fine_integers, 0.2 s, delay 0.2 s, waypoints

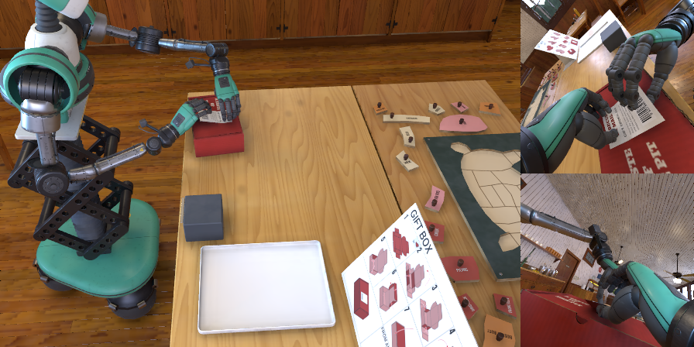R 480 -25 919, 69 64 -34, 39 6 92, 31, tips 13 18 125, 21 65 125, 4 65 126, -13 66 121, -28 67 110. L 557 -26 895, 4 0 -100, -15 99 -1, 34, tips 15 -23 124, 21 -70 125, 4 -72 125, -12 -73 121, -27 -75 109. Base. Camera 518 -1470 1892, 9 74 -66, 99 -12 -1
48028,-2506,91876,11555,20157,15638,3146,1336,1847,12455,2131,6455,12497,419,6531,12553,-1253,6567,12141,-2799,6746,10952,55656,-2617,89471,-2290,30951,-81,3353,1526,-2268,12412,2078,-7050,12509,421,-7191,12523,-1207,-7285,12128,-2721,-7512,10940,0,0,0

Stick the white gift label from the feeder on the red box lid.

45551,-2725,92080,11564,20167,15661,2585,1690,2482,12362,2128,6466,12496,420,6560,12579,-1252,6549,12139,-2797,6755,10949,55656,-2386,88708,-2274,30992,119,4321,1379,-1690,12466,2146,-7649,12632,333,-7428,12548,-1210,-7282,12132,-2719,-7499,10940,-4,37,-2
